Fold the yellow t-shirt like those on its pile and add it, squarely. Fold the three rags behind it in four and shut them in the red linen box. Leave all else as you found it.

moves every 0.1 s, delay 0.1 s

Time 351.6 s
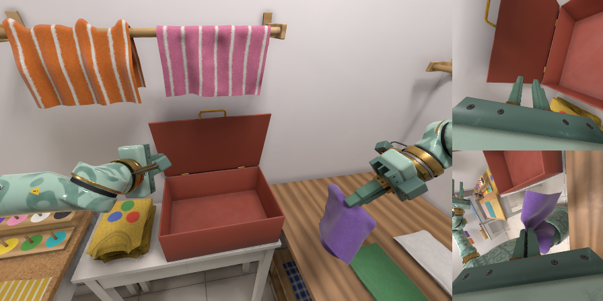C535 R566583319429570490569572510003e626570260 L453583352517548586509586450020e376546275 E500534

L476522472484501497500
L476523471484501497500
L477522470485501497500
L477522470485501496500
L478523470484501496500
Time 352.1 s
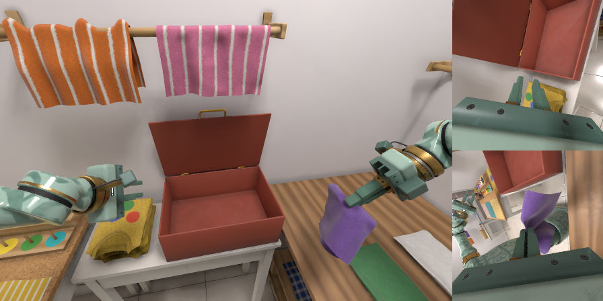C535 R566583319429570490569572510003e626570260 L442593339521567571512571430020e368545263 E500534

L478524469484501497500
L478524469484501497500
L480522470485501497500
L487514481491500498500
hold
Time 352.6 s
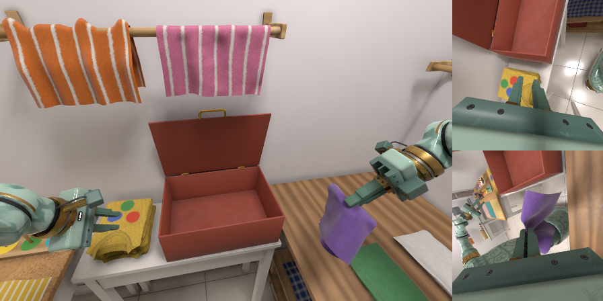C535 R566583319429570490569572510003e626570260 L429606322527583549514547413020e362546246 E500534

L500501499499500500500
hold
hold
hold
hold
B503500500
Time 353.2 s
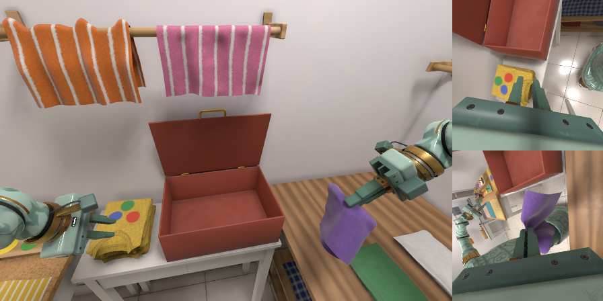C535 R566583319429570490569572510003e626570260 L429607322527584548515545412020e362546246 E500534

B508500500
B514501501
B518501501
B522501500
B525501500
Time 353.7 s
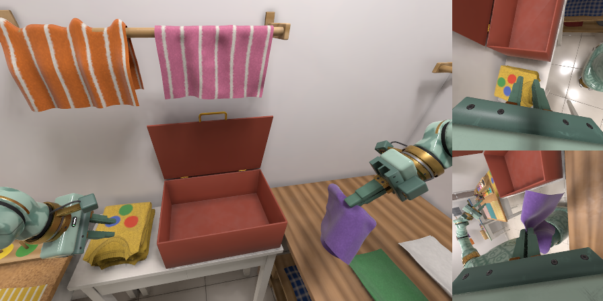C535 R566583319429570490569572510003e626570260 L429607322527584548515545412020e362546246 E500534

B527501500
B528501501
B529501501
B529501501
B527501500
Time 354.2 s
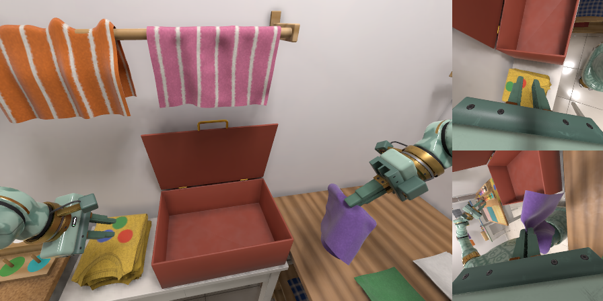C535 R566583319429570490569572510003e626570260 L429607322527584548515545412020e362546246 E500534

B525501500
B522501500
B518501501
B513501500
B509500500
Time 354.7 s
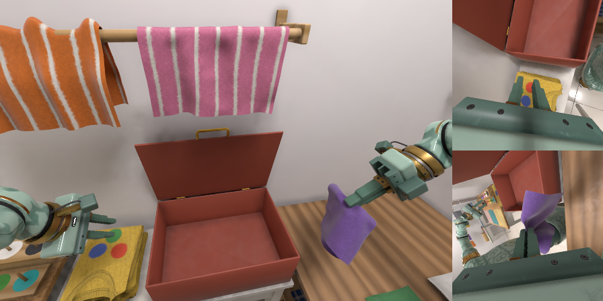C535 R566583319429570490569572510003e626570259 L429607321527584548515545412020e362546246 E500534

hold
hold
hold
hold
hold
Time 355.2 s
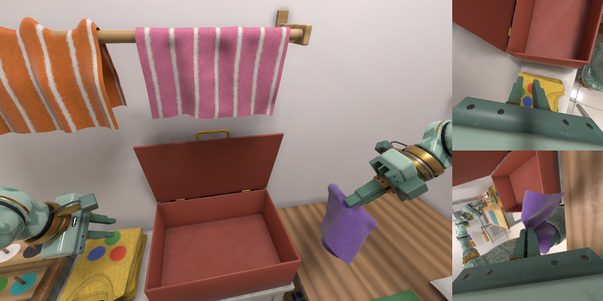C535 R566583319429570490569572510003e626570260 L429607322527584548515545412020e362546246 E500534

hold
hold
hold
E497505
E486523
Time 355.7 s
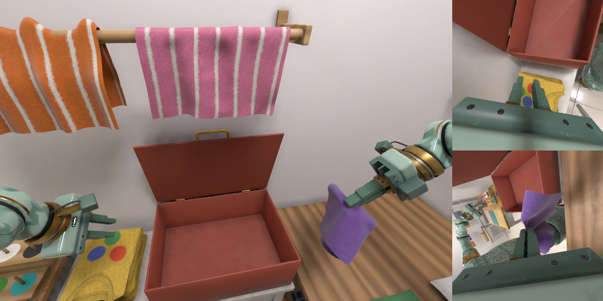C535 R566583319429570490569572510003e626570260 L429607321527584548515545412020e362546246 E500535

E472546
E464559
E469551
hold
hold
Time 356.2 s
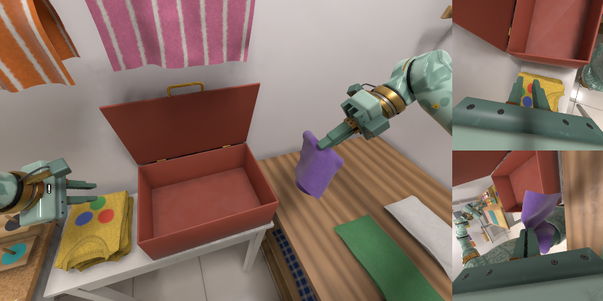C548 R552579330431570480567572519003e620565280 L416602313520584551527545415020e361541229 E492548

hold
hold
hold
hold
hold
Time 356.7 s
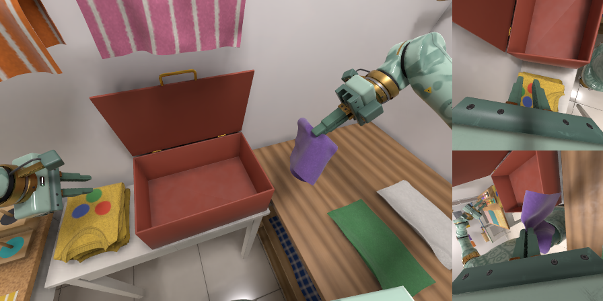C549 R551578331431570480567572520003e620565281 L416602312519584551528545415020e361541227 E491549

hold
R484501501
R467502502500501500500
R458502502
R459503501
R460505501501501500500
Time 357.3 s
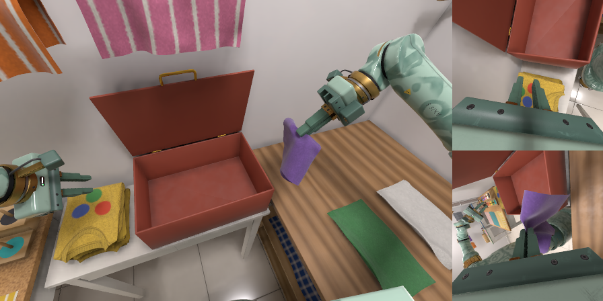C549 R538579331431570480567571519003e613569288 L416602312519584551528545415020e361541227 E491549

R461506500e476515514
R460506500500502501500
R461507500
R461507499
R462508498501501500500
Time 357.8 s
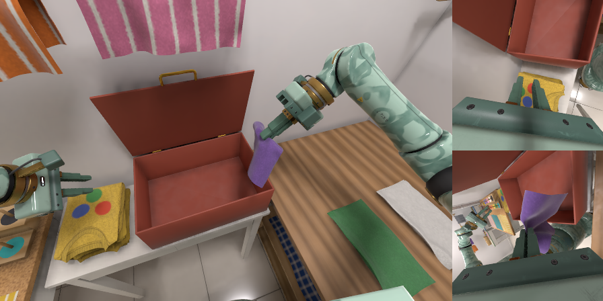C549 R520583332431570481567572518003e602574294 L416602312519584551528545415020e361541228 E491549

R462508498501502500500e473512510
R462509498500502500500e472513508
R461511497500502500500e471512507
R461512496e471512506
R461514495501502500500
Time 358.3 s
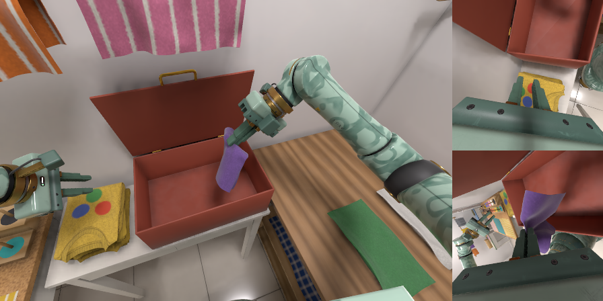C549 R498588331430570483568572516003e585581300 L416602312519584551528545415020e361541228 E491549

R462515496
R463516496500502500500
R464517496
R465519496501502500500
R467519496501502500500e472513494
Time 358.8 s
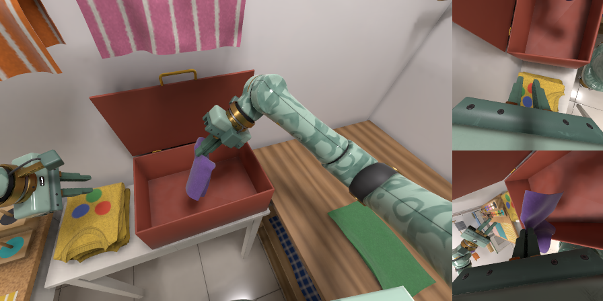C549 R478596329430570484568572515003e570586300 L416602312519584551528545415020e361541227 E491549

R469520496
R471522497
R473525497
R475528497
R477531497
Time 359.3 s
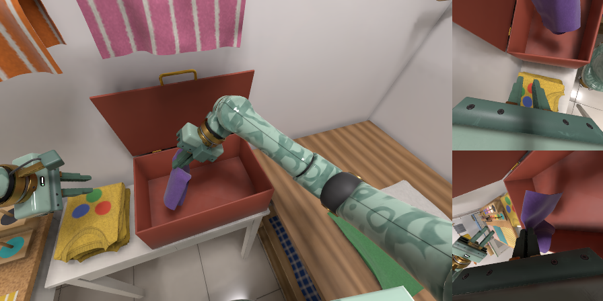C549 R462608328430570485568572514003e557592297 L416602312519584551528545415020e361541227 E491549

R478533498
R478536498
R481535498
R489522499
R497509500
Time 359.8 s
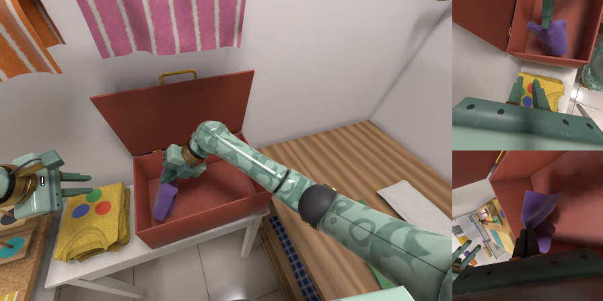C549 R451625327430570486568572514003e547595292 L416602312519584551528545415020e361541227 E491549

hold
hold
hold
hold
hold
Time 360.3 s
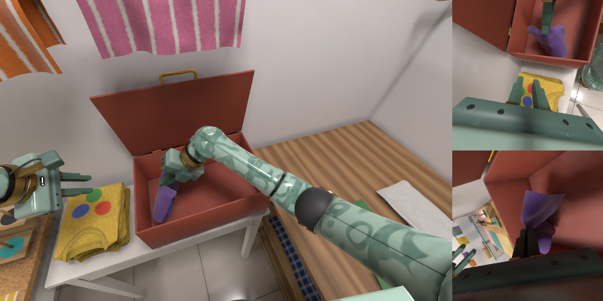C549 R451626327430570486568572514003e547595292 L416602312519584551528545415020e361541227 E491549

R501499500
hold
R500499500
hold
hold
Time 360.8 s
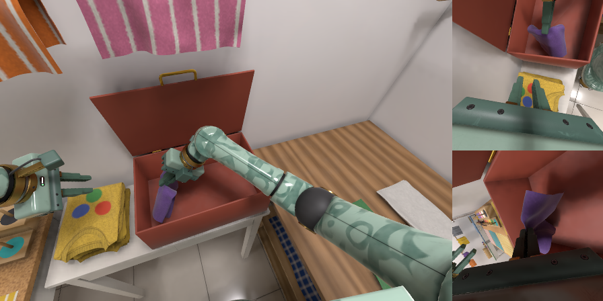C549 R451626327430570486568572514003e547595292 L416602312519584551528545415020e361541227 E491549

hold
hold
hold
hold
hold
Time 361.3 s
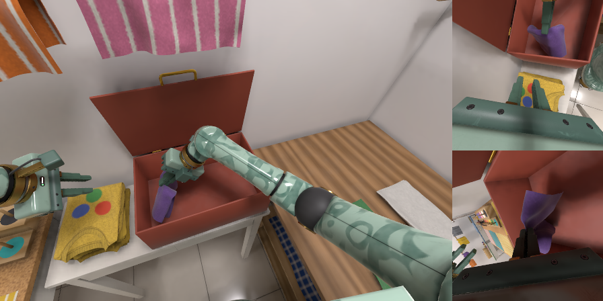C549 R451626327430570486568572514003e547595292 L416602312519584551528545415020e361541227 E491549

hold
hold
hold
hold
hold
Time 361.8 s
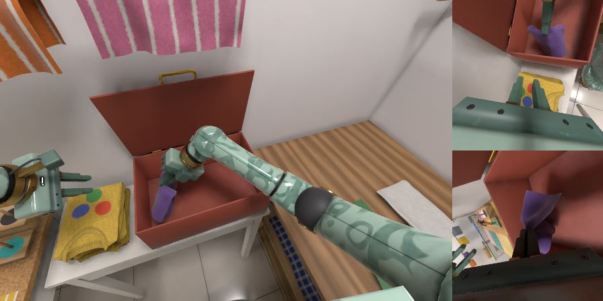C549 R451626327430570486568572514003e547595292 L416602312519584551528545415020e361541227 E491549

hold
hold
hold
hold
hold
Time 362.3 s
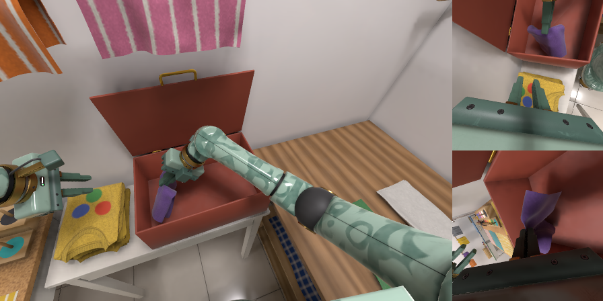C549 R451626327430570486568572514003e547595292 L416602312519584551528545415020e361541227 E491549

hold
R503507501499500502500
R505515501499500504500
R508517502499500504500
R509515502500500503500
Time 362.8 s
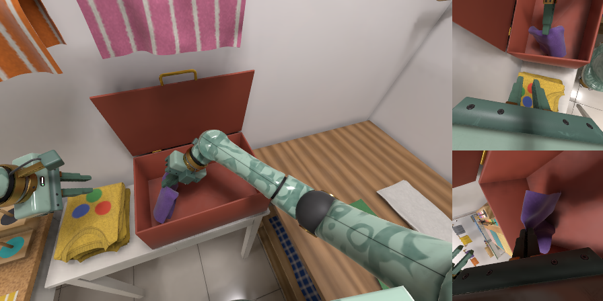C549 R452631328427567485566574513003e548598290 L416602312519584551528545415020e361541227 E491549

R512513503
R515512504
R517511505
R517510505
R517510505500500499500
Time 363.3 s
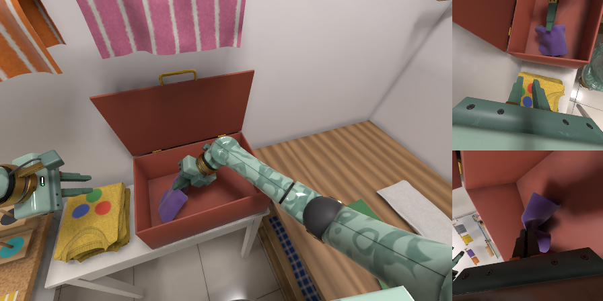C549 R460637330426566486565575513003e553600288 L416602312519584551528545415020e361541227 E491549

R518510506500500498500
R518510505500500497500
R518510505501500497500
R518510505501500497500
R517510505501500497500
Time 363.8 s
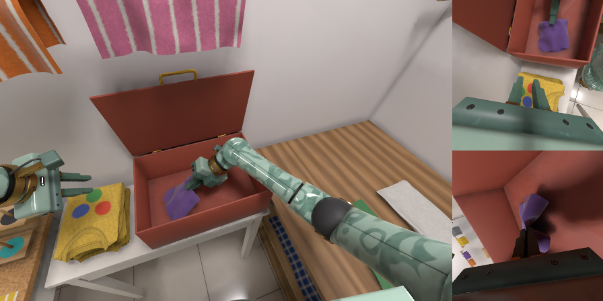C549 R468642333429569486568572513003e557600288 L416602312519584551528545415020e361541227 E491549

R517511506501500496500
R517511506501500494500
R517512505501500493500
R517513505502500492500
R517514505502500491500
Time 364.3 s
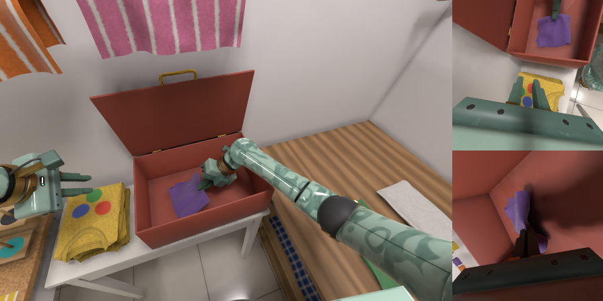C549 R478649336437576488575564514003e561599289 L416602312519584551528545415020e361541227 E491549

R515514504502500492500
R509509503501500495500
hold
R501499500
hold
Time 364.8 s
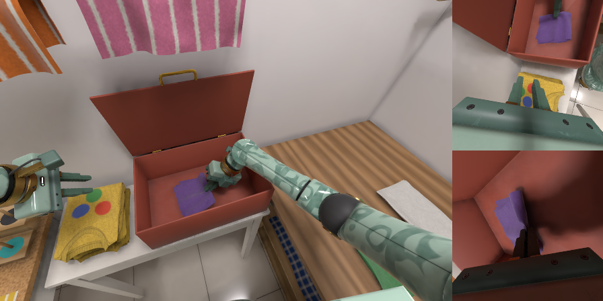C549 R482653338443581489580558515003e561599290 L416602312519584551528545415020e361541227 E491549

hold
hold
hold
R500500500500500500514
hold
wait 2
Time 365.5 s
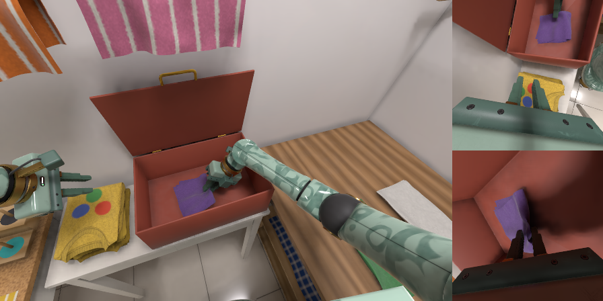C549 R482653338443581489580558515017e561599290 L416602312519584551528545415020e361541228 E491549

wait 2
R501497500
R505492500
R509488501
R509487502500500499500
R507486502
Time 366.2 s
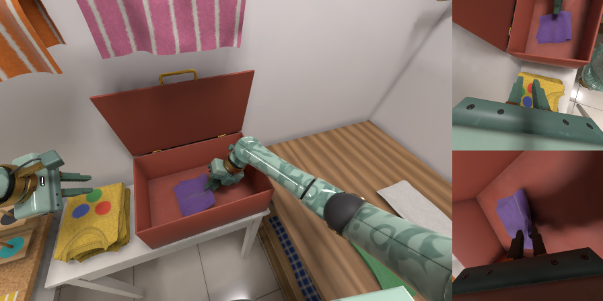C549 R485649338443581489580558515017e564598291 L416602312519584551528545415020e361541228 E491549

R506485501501499498500
R505484501501499497500
R504484501500500497500e502496504
R503484501500500497500
R502483501501500497500
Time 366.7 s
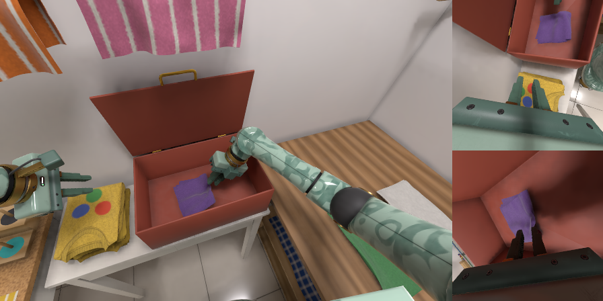C549 R487641339447584490582554516017e567596293 L416602312519584551528545415020e361541227 E491549

R502485501
R501492500500500499500
hold
hold
hold
